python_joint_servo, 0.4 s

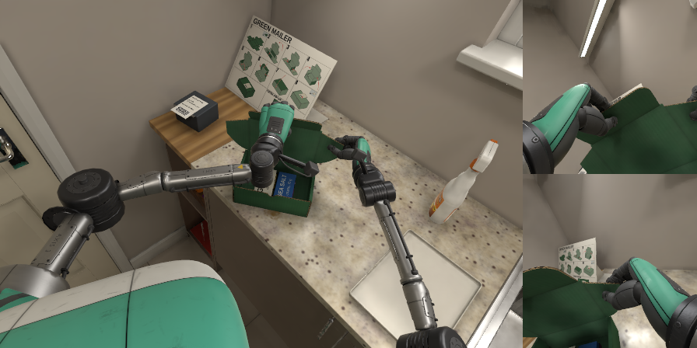R joints 55 36 -46 75 44 -22 72, 726 -152 1095, 49 74 -46, 87 -41 26, 0, tips 15 37 124, 20 51 124, 4 52 125, -12 55 122, -29 50 110. L joints 83 18 -83 84 -8 -67 87, 689 -14 1179, 80 2 -60, -60 -1 -80, 0, tips 15 -37 124, 21 -51 126, 4 -52 124, -13 -51 121, -28 -56 109. Torso joints 326. Base. Camera 42 -91 1708, 64 13 -76, 26 -96 5
right.servo_j([0.960, 0.631, -0.807, 1.316, 0.771, -0.375, 1.261])
right.gripper.move(0.000)
right.move_thumb(0.015, 0.037, 0.124)
right.move_index(0.020, 0.051, 0.124)
right.move_middle(0.004, 0.052, 0.125)
right.move_ring(-0.012, 0.055, 0.122)
right.move_little(-0.029, 0.050, 0.110)
left.servo_j([1.449, 0.309, -1.451, 1.464, -0.145, -1.162, 1.511])
left.gripper.move(0.000)
left.move_thumb(0.015, -0.037, 0.124)
left.move_index(0.021, -0.051, 0.126)
left.move_middle(0.004, -0.052, 0.124)
left.move_ring(-0.013, -0.051, 0.121)
left.move_little(-0.028, -0.056, 0.109)
torso.move(0.326)
base.move(0.000, 0.000, 0.000)

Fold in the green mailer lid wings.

right.servo_j([0.962, 0.629, -0.805, 1.313, 0.770, -0.378, 1.264])
right.move_thumb(0.017, 0.055, 0.117)
right.move_index(0.020, 0.044, 0.121)
right.move_middle(0.004, 0.045, 0.122)
right.move_ring(-0.012, 0.051, 0.120)
right.move_little(-0.026, 0.048, 0.109)
left.servo_j([1.390, 0.314, -1.541, 1.472, -0.432, -1.207, 1.708])
left.move_thumb(0.017, -0.056, 0.117)
left.move_index(0.020, -0.040, 0.121)
left.move_middle(0.004, -0.049, 0.123)
left.move_ring(-0.012, -0.048, 0.120)
left.move_little(-0.027, -0.056, 0.109)
